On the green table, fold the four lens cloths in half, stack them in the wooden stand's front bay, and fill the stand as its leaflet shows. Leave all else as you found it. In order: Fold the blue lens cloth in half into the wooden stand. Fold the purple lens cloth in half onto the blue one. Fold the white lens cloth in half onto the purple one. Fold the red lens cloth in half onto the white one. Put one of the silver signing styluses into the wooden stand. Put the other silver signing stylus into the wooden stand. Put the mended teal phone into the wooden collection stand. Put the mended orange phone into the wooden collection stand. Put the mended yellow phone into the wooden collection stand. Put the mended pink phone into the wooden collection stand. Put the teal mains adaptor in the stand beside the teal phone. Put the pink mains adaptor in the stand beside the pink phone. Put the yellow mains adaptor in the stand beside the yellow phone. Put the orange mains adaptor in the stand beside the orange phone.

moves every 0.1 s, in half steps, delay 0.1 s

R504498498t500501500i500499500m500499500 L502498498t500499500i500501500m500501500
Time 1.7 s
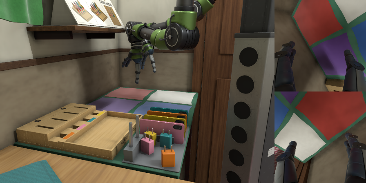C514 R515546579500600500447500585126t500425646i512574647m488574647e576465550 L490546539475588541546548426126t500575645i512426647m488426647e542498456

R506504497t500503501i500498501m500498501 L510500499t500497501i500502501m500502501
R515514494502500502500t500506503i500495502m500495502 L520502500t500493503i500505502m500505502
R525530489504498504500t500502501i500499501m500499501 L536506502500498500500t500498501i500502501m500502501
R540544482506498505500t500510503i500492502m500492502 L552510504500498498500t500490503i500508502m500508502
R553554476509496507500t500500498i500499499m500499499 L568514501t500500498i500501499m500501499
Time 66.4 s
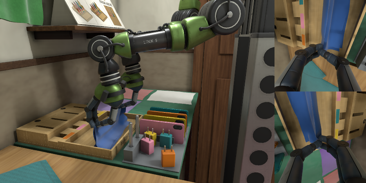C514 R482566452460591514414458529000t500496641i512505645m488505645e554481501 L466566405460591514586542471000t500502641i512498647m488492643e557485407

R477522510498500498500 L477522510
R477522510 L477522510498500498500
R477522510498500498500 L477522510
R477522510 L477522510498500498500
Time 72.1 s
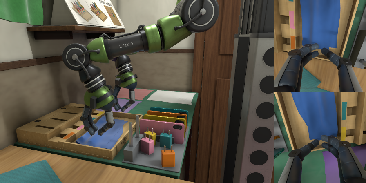C514 R482570458479597490407484533004t500489645i512510646m488510646e549481505 L468570403490597520594516471000t500508643i512490645m488491645e537482405

R513528505484496484500t500505499i500496499m500496499 L513528493502504478500t500505503i500499502m500498502
R512526503485498486500t500498502i500502501m500502501 L511526495502504480500t500500501i500500501m500500501
R508522503489498489500 L508522497502504484500t500495498i500503499m500503499
R506518503491498491500t500497501 L506516499503502488500t500502501i500499501m500498501
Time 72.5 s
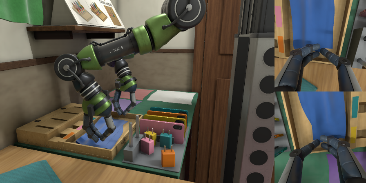C514 R484575459488597481406495533000t500491645i512508646m488508646e545479504 L470575402502598522595505469001t500509645i512491646m488491646e528480404

R504512502 L504512498501502492500
R506508503i500501500 L504506500501500494500
Lt500503501
R502500500498500500500
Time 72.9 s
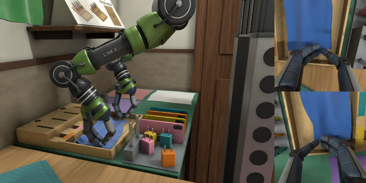C514 R485577459492597477405499532004t500489645i512510647m488510646e542479504 L470577402507597523595500468003t500510645i512490647m488490647e524478403

hold
hold
hold
R502500502 L502500500
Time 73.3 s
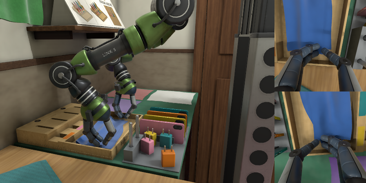C514 R485577459492597477405500532004t500489645i512510646m488510647e542478504 L471577402508597523595500468004t500511645i512490647m488490647e523478403

L502502500
R502502502 L502504502
R502504500 L502504502
R502506500 L502504502
R502506500 L502504502
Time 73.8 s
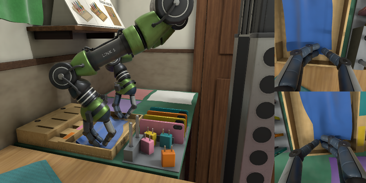C514 R485578459492597477405500532004t500489645i512510646m488510647e541478504 L471578402508597523595500468004t500511645i512490647m488490647e522478403

R502506500 L502504502
L504504502
hold
hold
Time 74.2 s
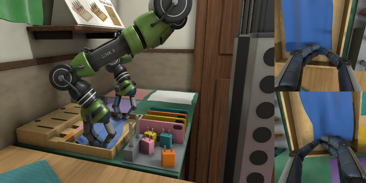C514 R485579459492597477405500532004t500489645i512510646m488510647e540478503 L470579402507597523595500468004t500511645i512490647m488490647e522477403

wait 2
R502500502
R502502502
R502502500
R504502500
R506502499 L506498501
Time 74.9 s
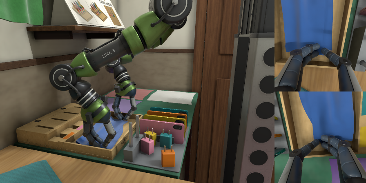C514 R485579458492597477405499532004t500489645i512510646m488509646e540478503 L470579402507597523595500468004t500511645i512490647m488490647e522477403

R508500499 L508500501
R512500497m500501500 L512500499
R515500496 L514500500
R517502496 L516500500
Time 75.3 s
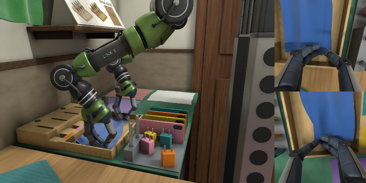C514 R485579458491597477405499532005t500489645i512510646m488512647e541478503 L471579402507597523595500468005t500511645i512490647m488489647e523478403

R519502494m500499500 L516500500
R519502494m500498500 L516500500m500502499
R519502494m500496500 L516500500
R519502494 L516500498
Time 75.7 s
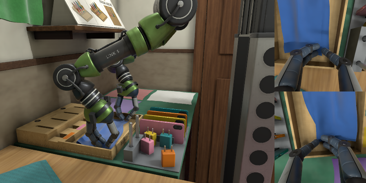C514 R487579457491597477405499532006t500489645i512510646m488515648e543479504 L473579402507597523595500468005t500511645i512490647m488489647e526479403

R519502496m500493499 L514500498m500502499
R519502496m500492498 L512498499m500502500
Rm500491498
Rm500492498 Lm500502500
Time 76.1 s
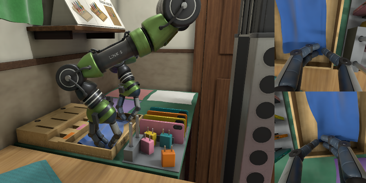C514 R489579456491597477405499532005t500489645i512510646m488511647e545480504 L475579402507597523595500468004t500511645i512490647m488490647e528480403

Rm500494498 L504500500
hold
R504500500
Rm500499499
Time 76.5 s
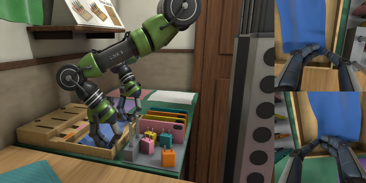C514 R490579456492597477405500532002t500489645i512510646m488506645e545480504 L475579402507597523595500468004t500511645i512490647m488490646e528480403

hold
Rm500501500
Ri500501500m500504501 Li500499500m500501500
R500492500502500500500 L502494502500500502500m500501500
R500486500506502503500t500498500i500502500m500506501 L502486502499500506500t500502500i500498500m500498500
R498474498510502505500m500504501 L499476506497498512500i500498500
R498466498515504510500t500496500i500503500m500504501 L499464508494498515500t500503500i500497500m500496500
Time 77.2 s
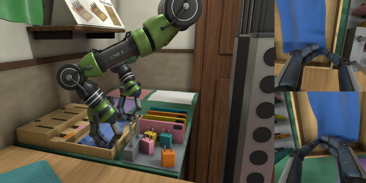C514 R489578456491597479405499532006t500488645i512511646m488510646e547480504 L475578402506597522595502468006t500512645i512489647m488490646e531481404

R498458502521502512500i500503500m500504500 L500456514491496523500t500504500i500497500m500496500
R497452506526502517500t500497500i500503500 L502450520491494529500i500497500m500496500
R499448512530500521500t500496500i500505500m500505500 L507448529488492535500t500505500i500495500m500495500
R502446518531498526500 L508448535488490537500t500503500i500497500
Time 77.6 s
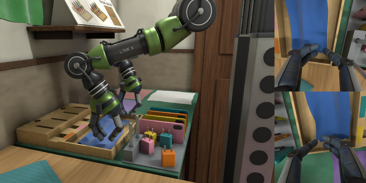C514 R489572457484598490406488533013t500484645i512514646m488514646e553482505 L475571404493598518595512470013t500516645i512486647m488486646e545484406

R505448525531494526500t500495500i500505500m500505500 L511450543488488539500t500505500i500495500m500495500
R509454531527492525500m500503500 L515454550490488537500t500503500
R512460540522490522500t500495500i500504500m500504500 L522462557492488533500t500504500i500495500m500495500
R517468546516490520500t500497500i500503500m500503500 L528468561495488528500m500497500
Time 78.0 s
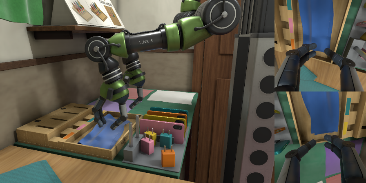C514 R489564461471595506408470526022t500479645i512519646m488519647e561484508 L476564411472595510592530475023t500521645i512481647m488481646e561485407

R522472557510488519500t500496500i500504500m500504500 L537472570499486524500t500504500i500496500m500496500
R527476567508486517500m500504500 L546474579502486520500i500497500
R533478582504484517500t500497500i500503500 L559478589502484518500t500503500i500497500m500497500
R536480592504484517500t500497500i500503500m500503500 L568480596502484516500t500503500i500497500m500497500
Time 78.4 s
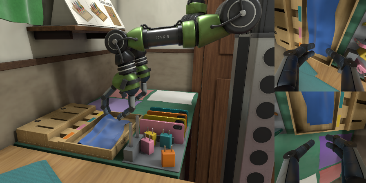C514 R492559470461591509410460518031t500475645i512523647m488523647e572485515 L481559422459591506589542481031t500524646i512477647m488477647e573484403

R540484597502484514500t500498500 L572484594504484515500
R538488593500484514500 L573488590507486511500
R534494578501486510500 L562494577507488507500
R528496561501490508500 L550496562506492505500
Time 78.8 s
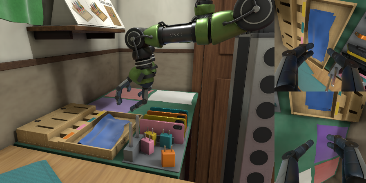C514 R498557485453588505412453509035t500473646i512525647m488526647e586484522 L492557437451587503587549490035t500527646i512474647m488474647e578482395

R518498538 L532500538504494502500
L516500520
hold
hold
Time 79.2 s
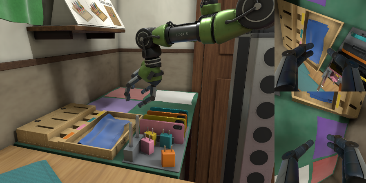C514 R501556491450587504413450506035t500473646i512526647m488526647e591483524 L497556443450586503586551494036t500527646i512474647m488474647e578482393

hold
hold
B502498496
B509493484
R500500502 B518485466
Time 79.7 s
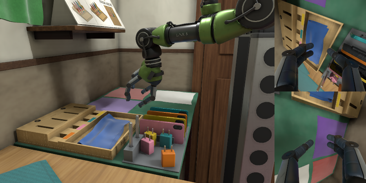C514 R501556493450587505414450507035t500473646i512526647m488526647e591483525 L497556444450586504586551493036t500527646i512474647m488474647e575482394

B526478451
B531474443
R493504509498500500500 B531473442
B527477449
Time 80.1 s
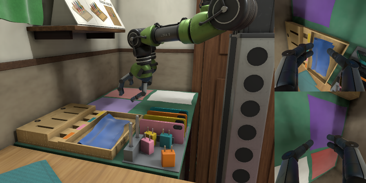C514 R496556517452587512416450520035t500473646i512526647m488526647e591483536 L485556470451586511584550480036t500527646i512474647m488474647e555482409

B519484464
B509492482
R509494487
hold
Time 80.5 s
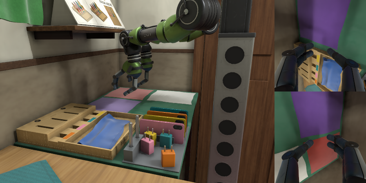C514 R496557533453587516418450528035t500473646i512526647m488526647e592483541 L481556487452587515582550472036t500527646i512474647m488474647e547481416

hold
hold
hold
hold
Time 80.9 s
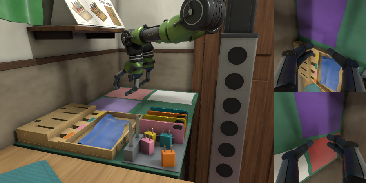C514 R497556531453586516418450527035t500473646i512526647m488526647e592483540 L482556485452586516582550473036t500527646i512474647m488474647e547482416

hold
hold
hold
hold
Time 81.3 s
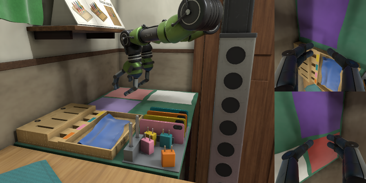C514 R496556532453587516418450528035t500473646i512526647m488526647e592483540 L481556486452586516582550473036t500527646i512474647m488474647e547482416

hold
hold
hold
R502508500e500508500 L502508500e500508500
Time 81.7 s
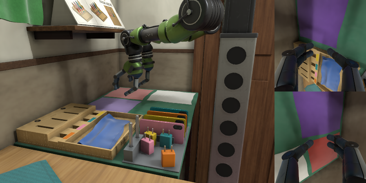C514 R496556532453587516418450527035t500473646i512526647m488526647e592483540 L481556486452586516582550473036t500527646i512474647m488474647e547482416

R502522500e500524500 L502522500e500524500
R502540498e500540500 L502540498e500540500
R502548498e500550500 L500548498e500550500
R500546500e500548500 L500546500e500548500
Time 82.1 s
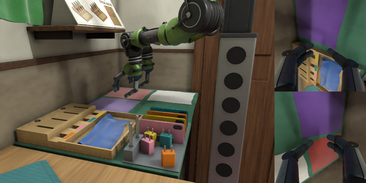C514 R496561532453587516418450527035t500473646i512526647m488526647e592488540 L481561486452586516582550473036t500527646i512474647m488474647e547487416

R500532500e500536500 L500532500e500534500
hold
hold
hold
